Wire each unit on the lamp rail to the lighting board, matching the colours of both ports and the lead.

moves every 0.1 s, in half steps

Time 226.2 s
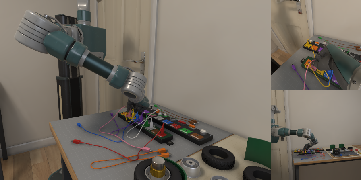C512 R493559430458578546569495572000t517542625i516554626m507545563r490542556l478542551e427485381

Rt499506497i501493497m500500502r500500502l500499501
Rt498497499i500502499m500499504r500498506l501498505
Rt498491499i499508500m500497508l501498507
Rt498491499i499509500m500499508r500498507l501499506
Rt499492500
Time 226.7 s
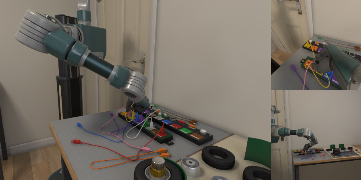C512 R493558430458578546569495572002t515534624i516560625m507543571r490540563l479539557e427485381

Rt500497500m499501503r500500502l500500502
Ri500501500r500500501
Rm500500501r500500501
R497498502
R497496500
R507488493
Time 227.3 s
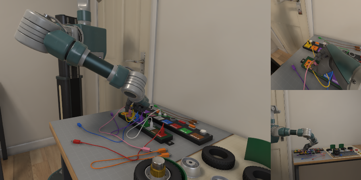C512 R493558430458578546569495572007t515531624i516563625m506544574r490540566l479539559e427485381

R517480486
R522472482496498498500
R521468481491498494500
R517466483484496484500
R511466485478492479500
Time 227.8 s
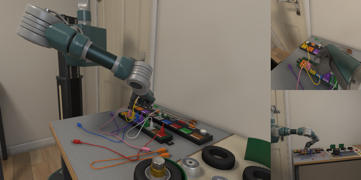C512 R498551424462583541568495573007t515531624i516563625m506544574r490540566l479539559e428481381

R503470483474490474500
R498472480476490473500
R496478471476490473500
R498486462476490473500
R497492453478490472500
